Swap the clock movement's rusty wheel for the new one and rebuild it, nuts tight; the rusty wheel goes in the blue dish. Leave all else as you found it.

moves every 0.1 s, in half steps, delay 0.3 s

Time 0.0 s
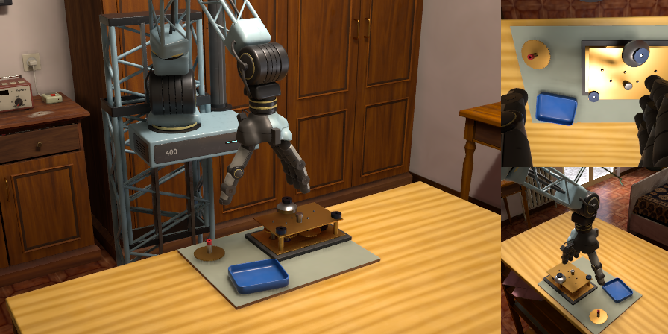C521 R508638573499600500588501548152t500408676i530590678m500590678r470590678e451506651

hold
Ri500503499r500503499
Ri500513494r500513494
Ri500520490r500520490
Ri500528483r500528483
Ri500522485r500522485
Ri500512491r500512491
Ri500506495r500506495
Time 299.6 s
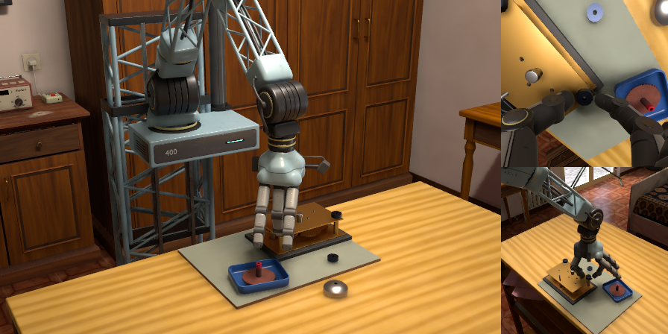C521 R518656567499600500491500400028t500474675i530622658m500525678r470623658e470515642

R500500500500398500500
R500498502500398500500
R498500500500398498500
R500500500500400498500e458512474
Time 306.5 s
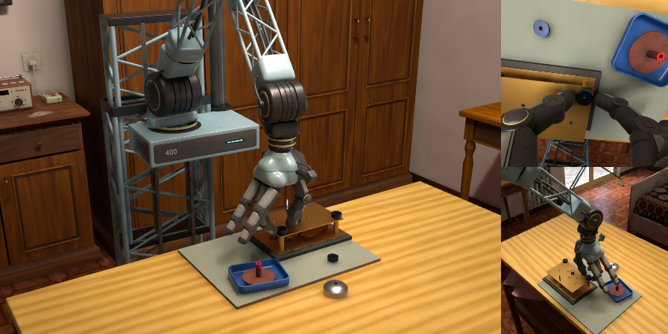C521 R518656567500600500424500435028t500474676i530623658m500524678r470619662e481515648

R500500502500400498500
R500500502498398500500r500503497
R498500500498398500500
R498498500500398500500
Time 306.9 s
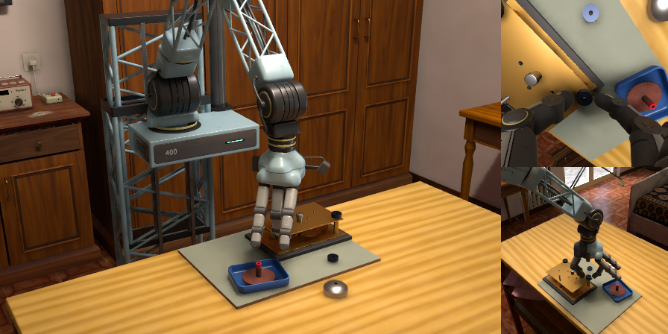C521 R518656567500600500485500401028t500473676i530625657m500524678r470623658e474515644

R498500500500400500500
R500502500500400498500
R500502500500406498500e462508475
R500502498500438500500
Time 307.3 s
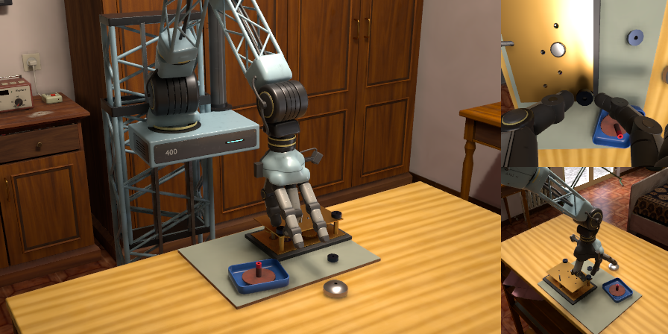C521 R518656567500600500554500416028t500473676i530625657m500524678r470625657e468515641

R500502498500474500500
R502500502
hold
hold
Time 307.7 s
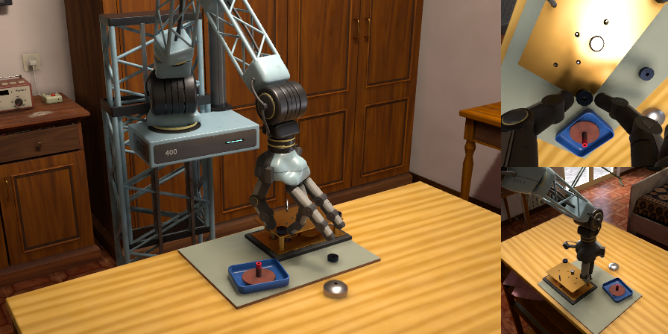C521 R518657567500600500590500456028t500473676i530625657m500524678r470625657e461516636

R498502500500502500500t500503500m500496500
R498502500500504500500t500504500m500495500
R498502500500504500500m500495500
R500500500500504500500t500504501m500499500
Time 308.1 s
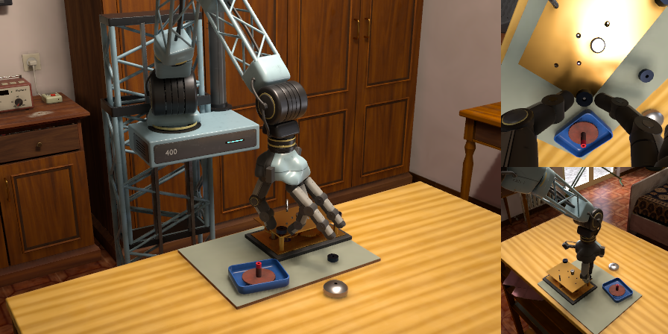C521 R518657567500600500590500456028t500473676i530625657m500524678r470625657e461516637

R500500500500504500500t500504500
R500500500500510500500t500499500m500498499
R500500500500542500500t500503498i500498502m500491497r500498502
R500500500500576500500t500507497i500493506m500484494r500493506
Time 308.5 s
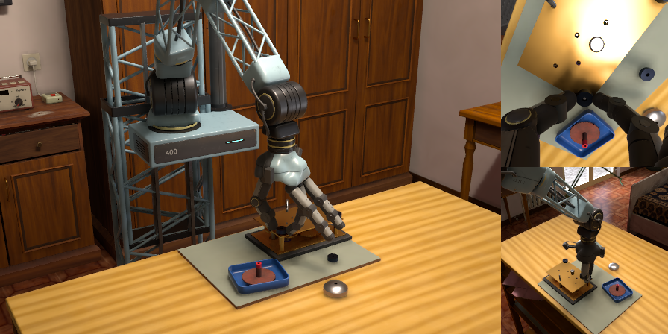C521 R518657567500600500588500453021t500477676i530625657m500522679r470625657e461516637

R500500500500598500500t500511496m500481493
R500498500502602500500i500492506r500492506
R500498500502602500500i500492506r500492506
R500498500500602502500i500492506r500492506
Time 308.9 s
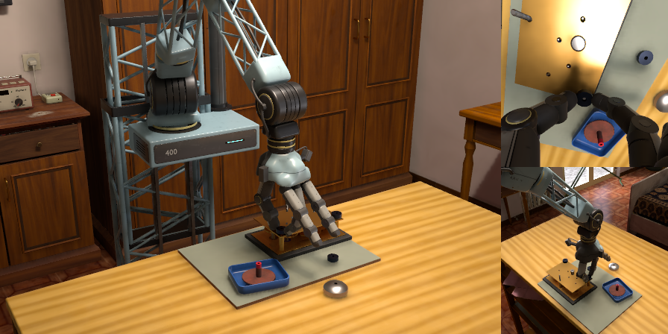C521 R518657567500600500560500420018t500478675i530619662m500519678r470620661e466515639

R500498502500602502500i500492505r500492505
R500500502500602502500i500492505r500492505
R500500502500602500500i500492505r500492505e528500515
R500498502500602500500i500492505r500492505
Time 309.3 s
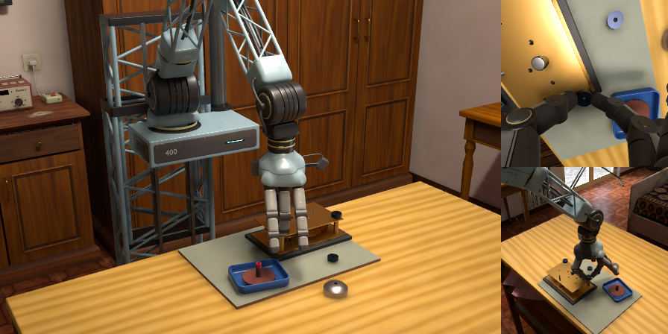C521 R518657567500600500501500400018t500478675i530612667m500519678r470612667e471515642

R500498500500602500500i500493504r500492505
R502500500502602500500
R502500500502602500500
R500498500500602502500
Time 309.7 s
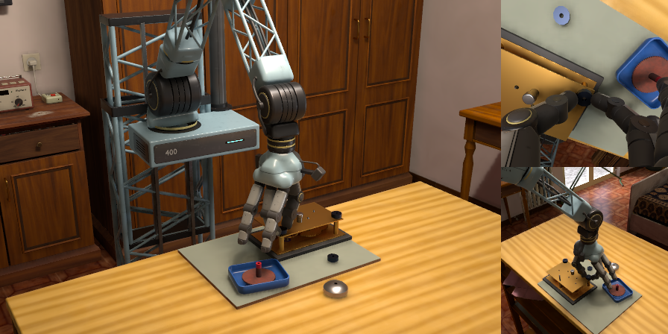C521 R518657567500600500436500424017t500478675i530602673m500519678r470602673e477515646

R500498502500602502500
R502500500500596502500
R500500500500566500500
hold
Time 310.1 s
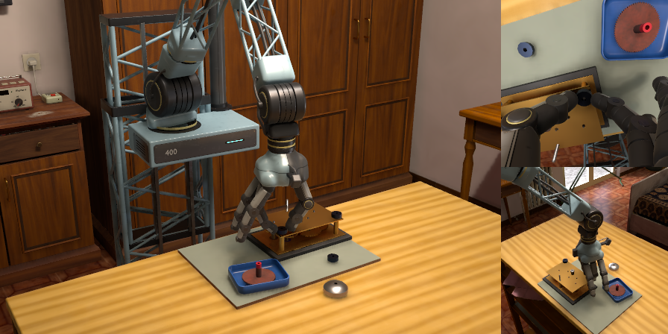C521 R518657567500600500401500484017t500479675i530599675m500519678r470598676e484515649

hold
Ri500498500r500501499
R500500500500500500500
R500500500500518500500i500498501r500500499
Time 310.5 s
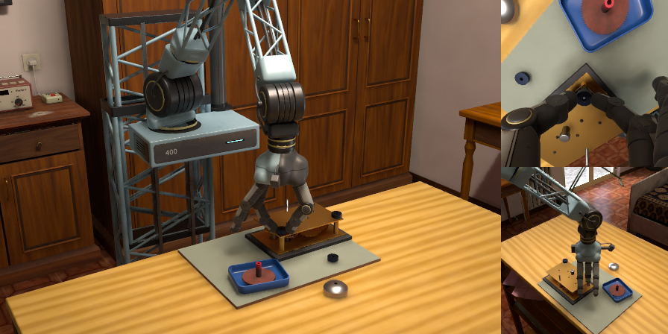C521 R518657567500600500403500523017t500479675i530599675m500519678r470598676e489516652

R500500500500556500500i500498501r500498500
R500500500500578502500r500497501
R500500500500556502500
R500500500500522500500
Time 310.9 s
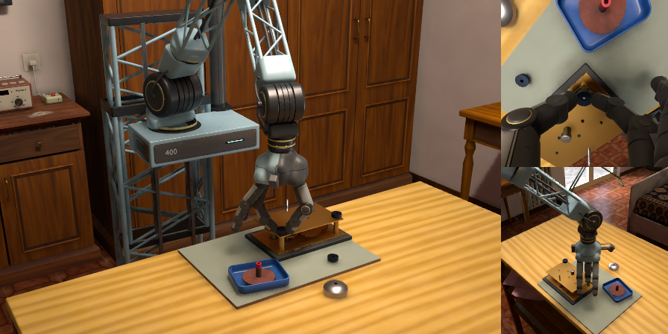C521 R518657567500600500405500530017t500479675i530597675m500519678r470598675e490516652

hold
hold
R500500500500540500500e510504504
R500500500500578500500
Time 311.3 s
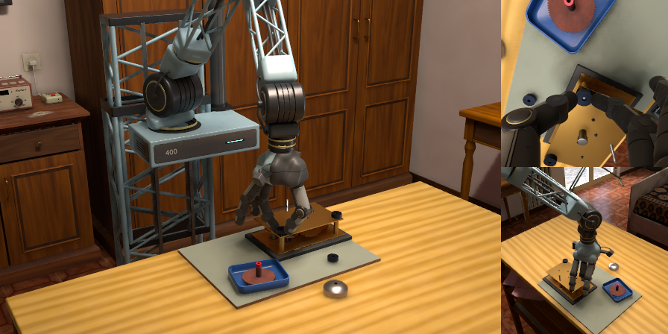C521 R518657567500600500419500559017t500479675i530595676m500519678r470595676e494517654

R500500500500572500500
R502500500500534502500
Rt500507498m500488496
R500504498502500500500t500502499i500505498m500495498r500505498
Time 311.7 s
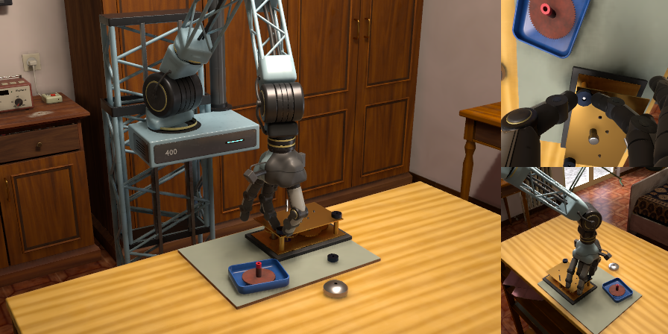C521 R518656567501600500445501584017t500479675i530595676m500519678r470595676e497518656

Ri500510495r500510495
Ri500512494r500511494
Rt500501500i500504498m500496499r500504498
Ri500494503m500499500r500495503
